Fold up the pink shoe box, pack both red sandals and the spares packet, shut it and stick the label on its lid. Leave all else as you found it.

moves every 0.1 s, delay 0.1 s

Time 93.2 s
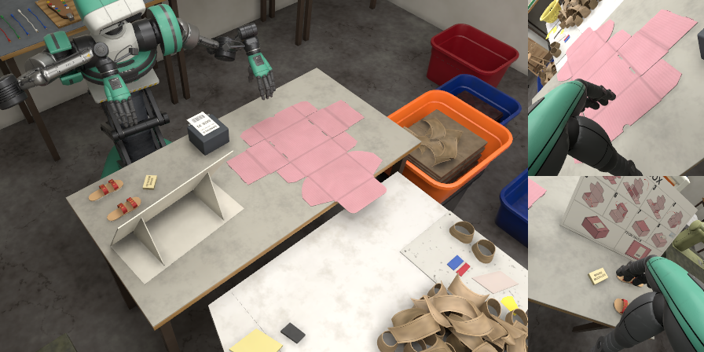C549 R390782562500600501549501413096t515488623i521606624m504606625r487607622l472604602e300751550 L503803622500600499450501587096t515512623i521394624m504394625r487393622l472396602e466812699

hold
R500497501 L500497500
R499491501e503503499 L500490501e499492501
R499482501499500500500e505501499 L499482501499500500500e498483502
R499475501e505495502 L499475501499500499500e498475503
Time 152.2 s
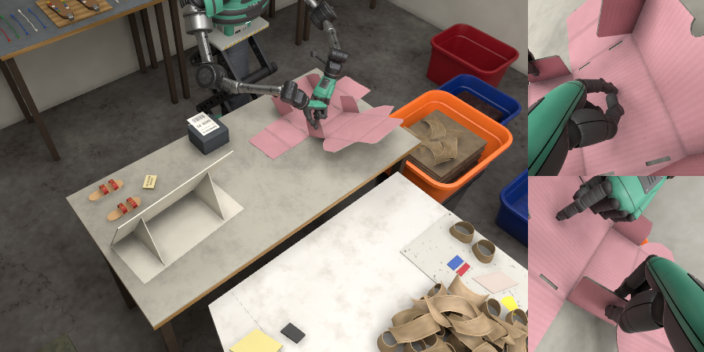C549 R560816585530590469572500570000t515540624i517551626m506544563r490542557l478541551e454786615 L569830629510599514558483579000t533422595i530389621m505460564r490462558l478462554e574784722

R481501519494499494500r500502499 Li496499500
R482505518494500494500
R483509516495500495500 L501509501
R485511513496499496500
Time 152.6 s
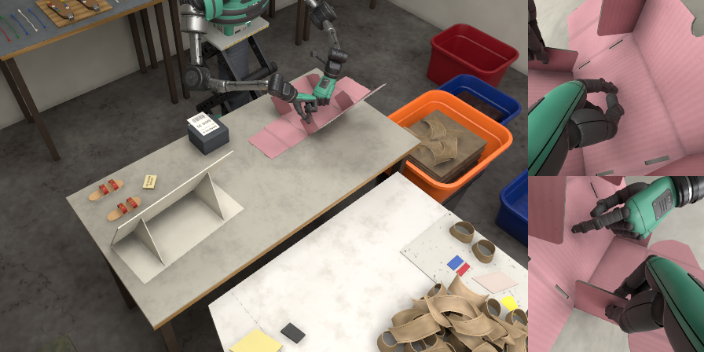C549 R553816592538584461572500570000t515540624i517552626m506545563r490543556l478542551e441790619 L569830629510599514558483579000t533422595i530389621m505460564r490462558l478462554e574784722

R488513510497499497500 Li495500500
R492513507498500498500
R495513504499500499500 Li495501500
R498511501 Li496500500
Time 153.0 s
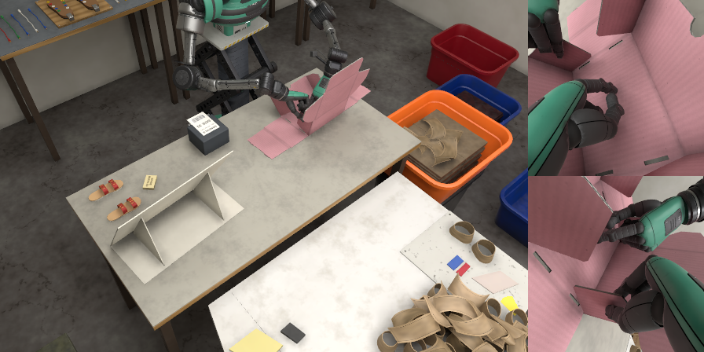C549 R549818596543580457571499570000t515540624i516552626m506545563r490543556l478542551e435792621 L569830629510599514558483579000t533422595i529389621m505460564r490462558l478462554e574784722

Li496501500
hold
Li496502501
L502504501503498498500
R500508498499501501500 L501484503501493499500
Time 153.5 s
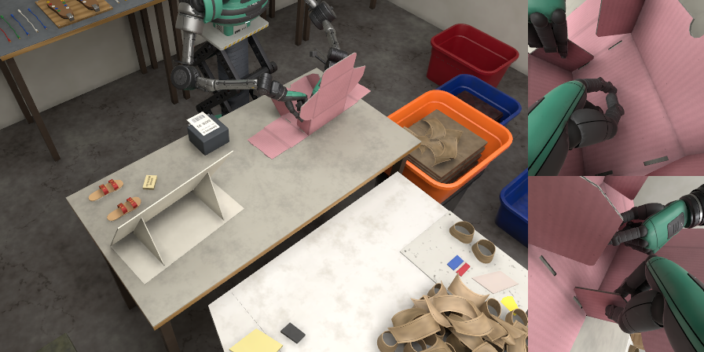C549 R548819597544579457571499570000t515541624i516552626m506545563r490543556l478542551e433792622 L569830629510599514559483579000t533422595i528389621m505460564r490462558l478462554e574784722

R499508499498503500500 L499462505498487500500i497503501
R498509500498504499500 L497447505495484501500i502501500
R498509501498503499500e496505510 L495448504493483502500i503500500
R498508500498503499500 L493457498490483502500i503499500
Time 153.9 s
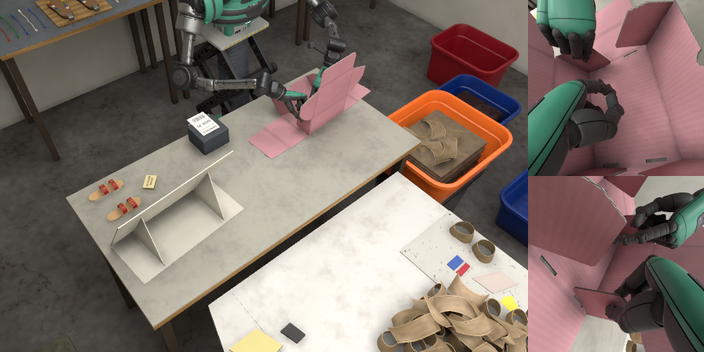C549 R548819597544577453574499568000t515541624i516552626m506545563r490543556l478542551e431793623 L568817631507599511546487588000t533422595i525391622m505460564r490462558l478462554e576783727

R499508500498503499500 L492468493488483502500
R501507500498502499500 L491477490487483501500i501500500
R502507501498501500500 L491481489486483501500
R504507501498501500500 L490484488485482500500
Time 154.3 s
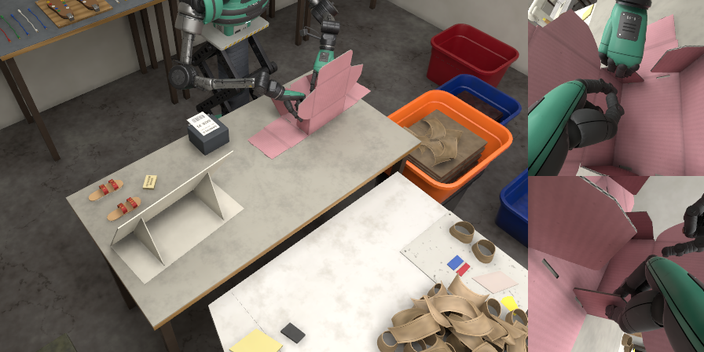C549 R547819598545573449576499565000t515541624i517552626m506545563r490543556l478542551e430795627 L564801628504600494521505598000t533422595i528390622m505460564r490462558l478462554e575785732

R504507502498500499500 L489485486484481500500
R504507502 L489485485484481500500
R504507502499500500500 L488485485483481500500
L489486485483481500500
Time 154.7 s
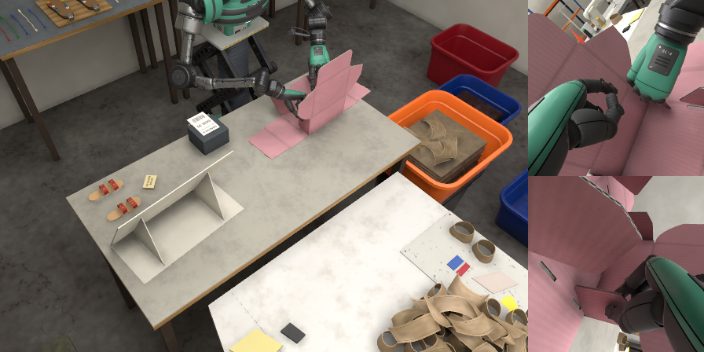C549 R549819599546571447576499565000t515540624i517552626m506545563r490543556l478542551e430796628 L560794622508596473494528596000t533422595i529390622m505460564r490462558l478462554e567792733

L491487485484482500500
L496488482486484500500
L503490479489487500500
L513496476494492500500
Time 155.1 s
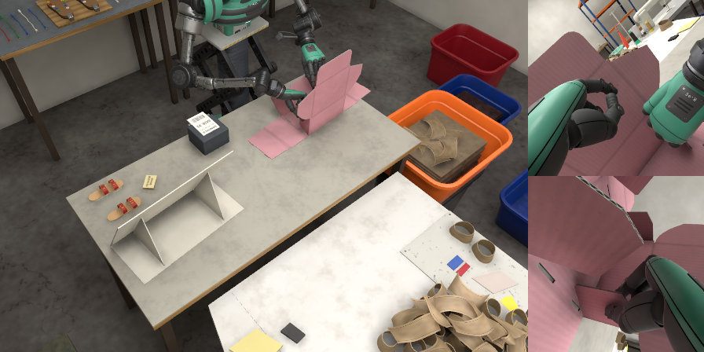C549 R549819599546570446577500564000t516540624i517552626m506545563r490543556l478542551e430796629 L556789616515589457474545585000t533422595i529390622m505460564r490462558l478462554e559797731

L522501474
L527504473
L522504479
L500501502e503500503
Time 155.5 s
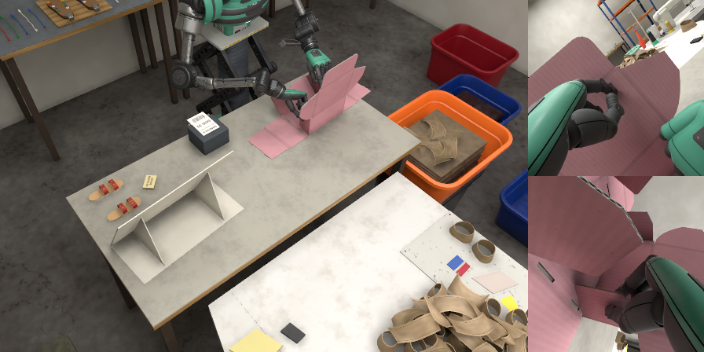C549 R549819598546570445577500564000t515540624i517552626m506545563r490543556l478542551e431796628 L565789604518587454468550581000t533422595i529391622m505460564r490462558l478462554e558795722

L478498525500501500500
L469504537500502500500i499499499
L470512539501504500500
L473522539501506501500
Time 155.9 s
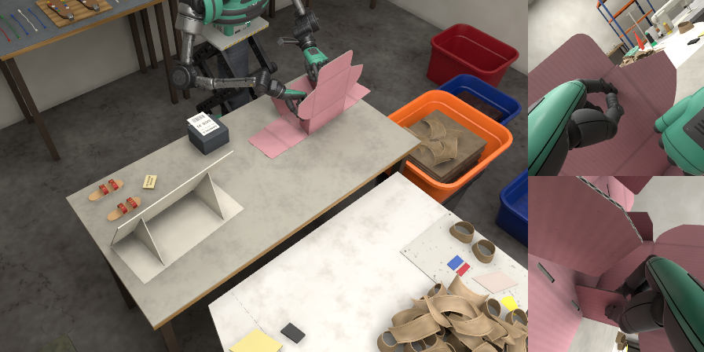C549 R549819599546570446577500564000t515540624i517552626m506545563r490543556l478542551e430796628 L557789614518586453470550581000t533422595i529390621m505460564r490462558l478462554e556799733

L476527538501507501500
L476530538502508501500
L476530538502508501500
L477530538502508501500e500491549
